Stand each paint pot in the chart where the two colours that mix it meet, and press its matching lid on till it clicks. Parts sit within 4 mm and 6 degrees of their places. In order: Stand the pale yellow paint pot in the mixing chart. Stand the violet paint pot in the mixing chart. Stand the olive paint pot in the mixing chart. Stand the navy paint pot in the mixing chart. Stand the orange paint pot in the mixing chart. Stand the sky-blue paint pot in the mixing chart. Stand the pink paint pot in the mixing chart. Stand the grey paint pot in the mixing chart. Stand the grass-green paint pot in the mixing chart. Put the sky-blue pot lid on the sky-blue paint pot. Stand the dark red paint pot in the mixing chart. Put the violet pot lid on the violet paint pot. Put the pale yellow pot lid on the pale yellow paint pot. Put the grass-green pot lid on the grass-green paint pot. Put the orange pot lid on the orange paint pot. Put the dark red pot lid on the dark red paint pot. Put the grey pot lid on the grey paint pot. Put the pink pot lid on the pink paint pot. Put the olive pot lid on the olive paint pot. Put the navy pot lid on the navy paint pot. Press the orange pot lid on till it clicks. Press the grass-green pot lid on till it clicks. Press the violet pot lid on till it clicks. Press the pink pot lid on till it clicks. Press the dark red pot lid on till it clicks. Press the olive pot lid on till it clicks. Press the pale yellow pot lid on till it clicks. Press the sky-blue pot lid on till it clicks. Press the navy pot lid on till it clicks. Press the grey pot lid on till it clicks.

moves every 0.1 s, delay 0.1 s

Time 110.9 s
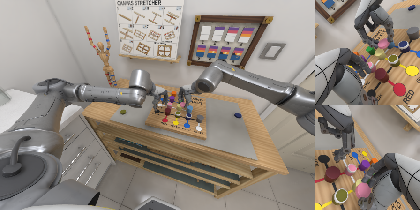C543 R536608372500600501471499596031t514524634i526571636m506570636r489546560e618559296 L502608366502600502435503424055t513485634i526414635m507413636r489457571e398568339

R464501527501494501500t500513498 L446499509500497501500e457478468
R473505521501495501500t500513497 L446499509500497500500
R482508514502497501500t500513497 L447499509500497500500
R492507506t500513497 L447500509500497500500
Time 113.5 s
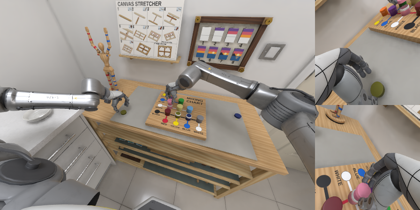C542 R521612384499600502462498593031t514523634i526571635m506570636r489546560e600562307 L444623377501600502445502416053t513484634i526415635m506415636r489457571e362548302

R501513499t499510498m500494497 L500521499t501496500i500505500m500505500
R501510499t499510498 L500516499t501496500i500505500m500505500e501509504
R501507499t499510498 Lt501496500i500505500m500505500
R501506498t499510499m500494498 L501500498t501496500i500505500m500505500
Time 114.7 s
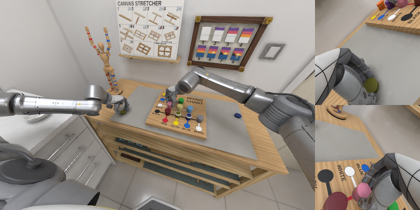C542 R521619385499600502462498593031t514523634i526571635m507570635r489546560e600566307 L444630377500600502445502416032t514477634i526428636m506429635r489457569e362552304

Rt499506499i500498500m500496499 L501497499t501486498i499506499m500506499r500500497
R501499499500501500500t500501500i500499500m500499500 L501489499t501486498r500500497
R501499499500502500500t500499500i500501500m500501500 L501477499t501487498m500506498r500500497
L501465499501503500500t501488497i499507498r500499497
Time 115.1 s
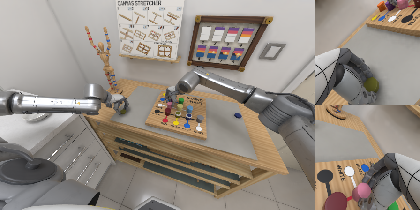C543 R521619384499600502463498593033t514522634i526571636m507570635r489546560e600566306 L444628377501600502445502416031t514475634i526428636m506428636r489457565e362551303

R500499498i500501500m500501500 L505459498500505500500t501488497r500499497
Rt500499500i500502500m500501500 L519459496500506500500t501488497r500499497
R501498499t499496500i500504500m500504500 L533466494500506500500t501487497r500499498
R501498499t499494500i500510500m500511500r500498504 L545480493500506500500t501487497
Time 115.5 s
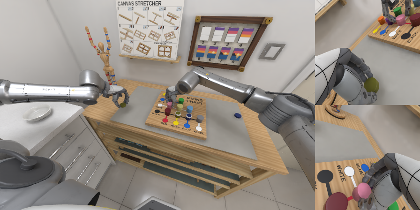C542 R521619384499600502464498593036t514521634i526573636m507572635r489546560e600565307 L449612376501600502439502420031t514476634i525428635m507429635r489455562e363543302

R501495499t499492500i500512500m500514500r500497507 L551491492500506500500t500487498r500498499
R500486499500503501500i500509500r500497507 L554497491500507500500t500487498
R505478498500506500500t500498500r500499506 L554498491500507499500t500487498
R519476495500507500500t500501500e512489495 L553498491500506499500t500487497e530523538
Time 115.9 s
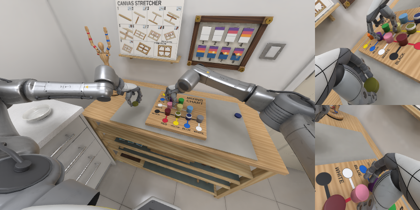C543 R521615384499600502467498594057t512513634i526586636m507586635r489543568e600564307 L470608373501600502432502427031t514476634i525428635m507429635r489453560e370551314

R535480494500507500500t500502500r500501503e522494489 L553499491500506500500t500487497
R548488492500507500500 L554499491501506500500t500487497
R554495491500507500500 L554499491501506500500t500487497
R555498491500507500500 L553499491500506500500t500487497
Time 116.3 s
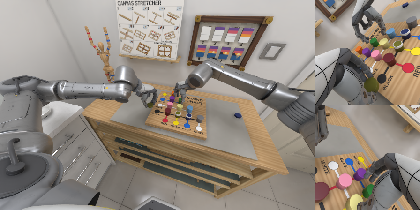C543 R537609382499600502477498597056t513514634i526586636m507587635r489544571e609560302 L492608370501600502426502433031t514476634i525428635m507429635r489453560e384560330

R555498491500507500500 L552499491500506499500t500487497
R556499491500507500500 L552499491500506499500t500487497
R556499490499507500500 L552499491500506500500t500487497
R556500490499507500500 L548500492501506500500t500487497e544506519
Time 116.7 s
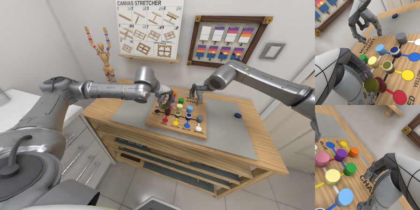C543 R560608378499600503487497599056t513515634i526586636m507587635r489544571e624559291 L514608366502600501420502440031t514476634i525428635m507429635r489453560e402567341

R555499491500507500500 L542502493501506499500t500487498
R555499491500507499500 L530506494500505499500t500487498
R555499491500507499500 L519508496500504500500t500487498
R554499491500507500500 L508505498t500487497
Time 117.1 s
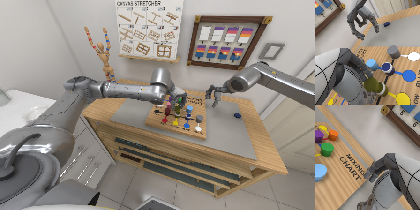C543 R584609375500600503497497600056t513515634i526586636m507587635r489544571e634558278 L530610364502600501416502446031t514476634i525428635m507429635r489453560e418570348

R554499492500507500500 Lt500487497
R554499491500507500500 Lt500487497
R554499491500507500500 Lt499487497
R554501491500507499500 Lt499487497
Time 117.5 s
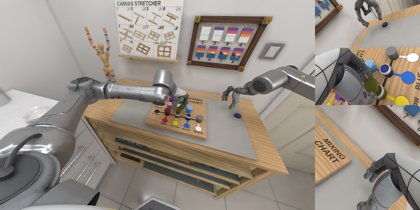C542 R607609371499600503507497600056t513515634i526586636m507587635r489544571e642557267 L531611364501600502415502447031t514476634i525428635m507429635r489453560e420571348

R551506492500507499500 Lt499487497
R541517494500507500500 Lt499487497
R528526495500507500500 Lt499487497
R514528497500506499500 Lt499487497
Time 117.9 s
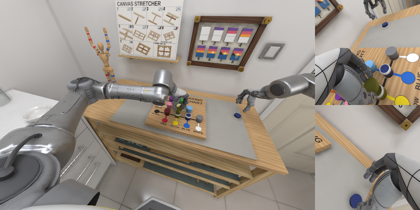C542 R627614368500600502518498598056t513515634i526586636m507587635r489544571e646558259 L531611364502600502415502447031t514476634i525428635m507429635r489453560e420571348

R504522499500504499500 Lt499487497
R499511499 Lt499487497
R499502499 Lt499487498i500506499
Lt499487498
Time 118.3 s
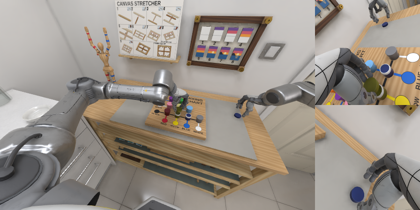C543 R629622368500600502522498597056t513515634i526586636m507587635r489544571e646562258 L531611364502600501415502447031t514476634i526428635m507429635r489453560e420571348

Lt499487497
Lt499487497
Lt499488497
R497498500 L498500499t499490498m500505498
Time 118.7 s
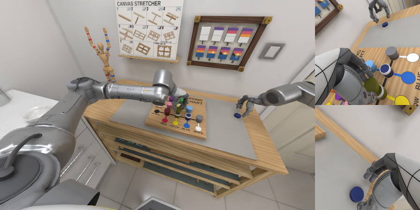C542 R630622368500600502522498597056t513515634i526586636m507587635r489544571e646561258 L531611364502600502415502447031t514475634i527428636m507429635r489453560e420571348

Lt499489498
L498499499t499489498
Lt499489498
Lt499489498m500505499
R499499499t500501500i500499500m500499500 Lt499489498
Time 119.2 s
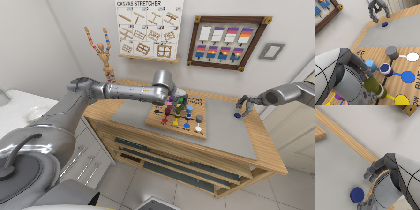C542 R629622368501600502522498597056t513515634i526586636m507587635r489544571e646561258 L531611364502600502415502447031t514476634i526428636m507429635r489453560e420571348

R499507499t501504500i500495500m500496500 L499504500t499489498
R498517498t501505500m500495500 L499510500t499489498
R498521498t501505500i500494500m500495500 L499513500t499489498
R499518498t501504500i500494500m500495500 L499512500t499489498
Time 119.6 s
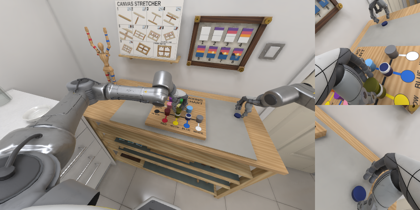C542 R629625368501600502522498597049t513518634i526582636m507583635r489544571e646563258 L531614364501600501415502447031t514476634i526428636m507428636r489453560e420573348

R499511499t501504500i500494500m500495500 L499510499t499489498
Rt501504500i500494500m500495500 L499508499t499489498
Rt501504500i500494500m500495500 L499505499t499489498
Rt501505500i500494500m500495500 L499504499t499489498
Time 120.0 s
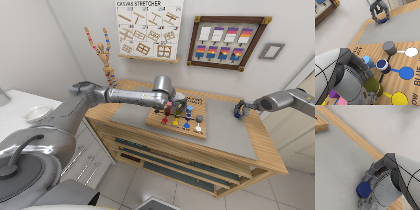C542 R629630368501600502522498597039t514521634i526575636m507577635r489544571e645565259 L531618364502600502415502447031t514476634i526428636m507428636r489453560e419576347

Rt501505500i500494500m500495500 Lt499489498
Rt500501500i500499500m500495500 Lt499489498
Rm500495499 Lt499488498m500506498
Rt501506499i499495499m500499499 Lt499488498
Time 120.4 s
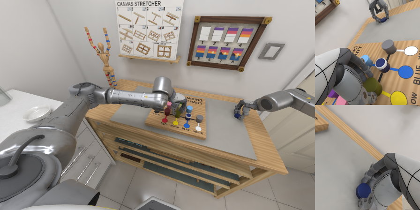C542 R629630368501600502522498597033t514522635i526571636m507571636r489544571e645566259 L531619364502600502415502447031t514476634i526428636m507428636r489453560e419577347

Rt501511498i499492498m500498498r500500498 Lt499487498
Rt502516497i499491498m500496498r500500497 Lt499487497
Rt501516497r500500497 Lt499488498m500505498
R499493499t501515497r500500497 Lt500495499i499503499m500502499
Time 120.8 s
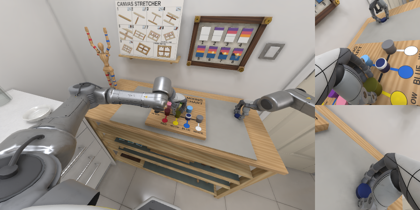C542 R629630368501600502522498598032t514522634i526569636m507571635r489544570e645566259 L531619364502600502415502447031t514476634i526428636m507429636r489453560e419577347

R499482499t501514498r500500497 L499500500500499500500t500501500i500499500m500500501
R498468500501498500500t501514498r500500497 Lm500499500
R497458499500494500500t501514498r500500497 L499499499i500499500m500499500
R485457497500491500500t501514497r500501497 Lt500501500i500499500m500499500
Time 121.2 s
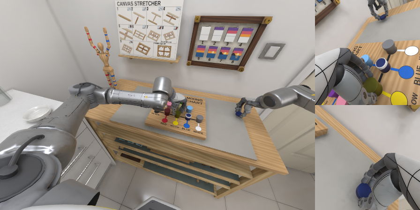C542 R629624368500600503521497598031t514523634i527570636m507571635r489544566e646562258 L531619364502600501416502446034t514478634i526427636m507428636r489453560e419577347

R469463496500490500500t501514497r500501497 Lt500502500i500498500m500498500
R455475495500490500500t501514497r500501497 L499498499t499505500i500494500m500493500r500501502
R447487494500490500500t501514497r500501498 L499497500t499507500i500490500m500489500r500502505
R443496493500490500500t501514497 L499491500500499500500t499508500i499489500m500489500r500503507
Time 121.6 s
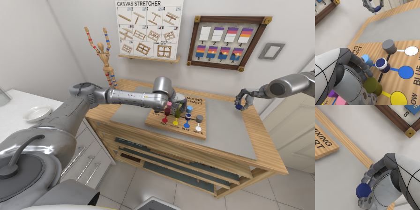C542 R618609367500600503508497600031t514523634i527570636m507571635r489545562e646556258 L531619364501600502416502446039t514480634i526424636m507424636r489453561e420577347

R443498493499491500500t501514497r500501499 L498482500t499504500r500502507
R443499493499491501500t501514497 L489477503500499500500t500501500r500501505
R442499493500490501500t501514498 L477477509500498499500t500499500r500500503
R442498493500490500500t501514498 L464484516r500500502
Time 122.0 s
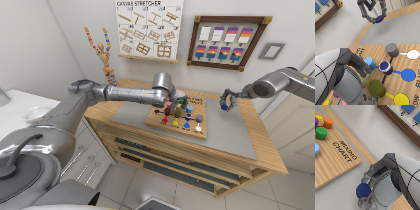C542 R594608364500600502494498600031t514523634i527570636m507571635r489546560e643556264 L529613364501600502416502445057t512486634i526414636m507414636r489457569e418573347

R442499494500490500500t501514497i498491497 L455491520500499500500
R443500494500490500500t501514497 L451497522500498500500e461486484
R443499493500490501500t501514497 L450498523500498500500e462486482
R447499493500491501500t501514497 L451499523e465487481
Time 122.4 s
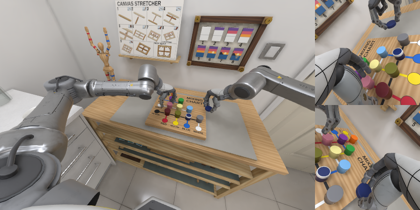C542 R570608362500600503479497598031t514523634i526570636m507571635r489546560e637558274 L513609373502600502418503443056t513486634i526413636m507413636r489457571e403566342

R452500493500491500500t501514497 L452499522500498500500e467486480
R462504495500491500500t501514497 L455499521
R472508496500493501500t501514497 L458499519500498501500
R485507497500496501500t501514498 L466499515
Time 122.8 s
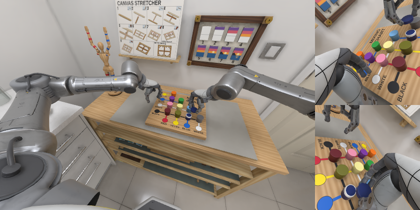C543 R550609360500600502466498594031t514523634i526570636m507571635r489546560e630559284 L492608383502600501419503441056t513486634i526413636m507413636r489457571e388560333

R495504498t501514498 L474500511
Rt501514497 L485499506500499500500
Rt501514497m500496499 L494498502
Rt501514497
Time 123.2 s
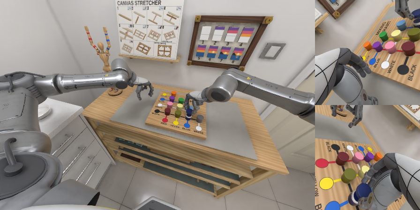C543 R546611359499600502463497593031t514523635i526570636m507571635r489546560e628561286 L481608388502600501420502440056t513486634i526413636m507413636r489457571e382557329

Rt501514497
Rt501514498
Rt501514498
R501499498t501514498
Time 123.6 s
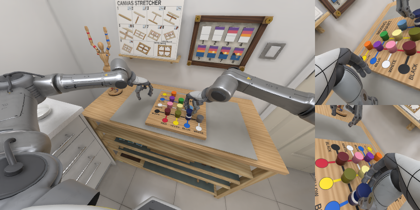C543 R546611359499600502463497593031t514523634i526570636m507571635r489546560e628561286 L480608388502600501420502440056t513486634i526413636m507413636r489457571e382557328

R502499498t501514497 L502499498
R502499498t501514497
Rt501514497
Rt501514497
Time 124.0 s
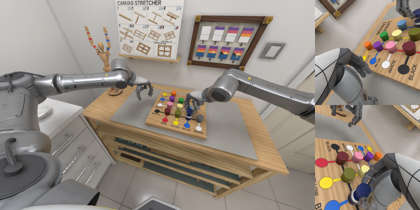C543 R546611359499600502463497593031t514523635i526570636m507571635r489546560e629561286 L481608388502600501420502440056t513486634i526413636m507413636r489457571e382557329

Rt501514497
R501501499t501514497
R501508499t501514497
R500514499t501514497
R500515499t500514497 L501499499
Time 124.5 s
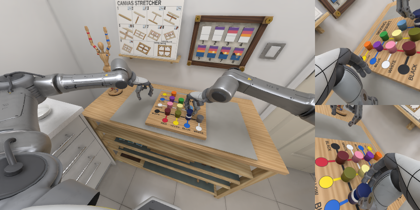C542 R546612359499600502463497593031t514523634i526570636m507571635r489546560e629561286 L481608388502600501420502440056t513486634i526413636m507413636r489457571e382557329

R500512499t500514498
R501508499t500514498
R501506498t500514497
Rt500514497
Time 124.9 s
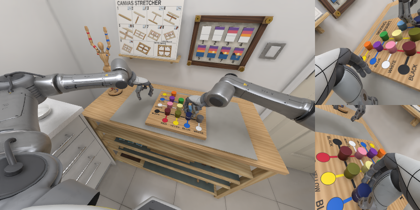C543 R546618359499600502463497593031t514523635i526570636m507571635r489546560e628564285 L481608388502600501420502440056t513486634i526413636m507413636r489457571e382557329

Rt500514497
Rt500514497
Rt500514497
Rt500510498i499494498m500497499 L502499500t500498500i500502500m500503500
Rt500503500i500498500m500499500 L509498503500498500500t501495500i500505500m500506500
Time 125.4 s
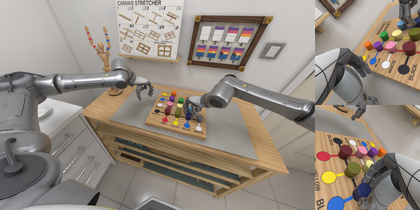C543 R546619359499600502463497593031t514523634i526570636m507571635r489546560e628565285 L481608388502600501420502440056t513485634i526413636m507413636r489457571e382557329

R500499499500501500500t500499500i500501500m500501500 L518498508500495500500i500505500
L528499513500494500500t501495500i500506500m500506500
Rt500499500i500501500m500501500 L535500517501495500500t501495500i500506500m500506500
R501499499m500501500 L540499519501495500500t501495500i500506500m500506500
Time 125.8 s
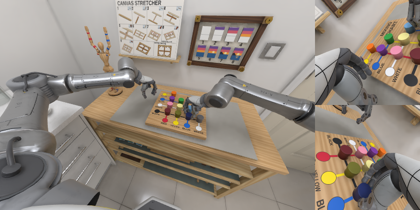C542 R546619359499600502464498593035t514521635i527572636m507572635r489546560e628565286 L490608393502600501424502435043t514480634i525420636m507421636r489457571e389560334

Rt500497500i500503500m500504500 L543499521501494500500t501496500i500506500m500506500
R501498499t499495500i499508500m500508500r500499504 L544498522501494500500t501495500i500506500m500506500
R500496499t499494499i499512499m500510500r500499506 L544498522501495500500t501495500i500506500m500506500
R500488499500501500500t500497499i499509499r500499506 L544499522501495500500t501495500i500506500m500507500e550504519
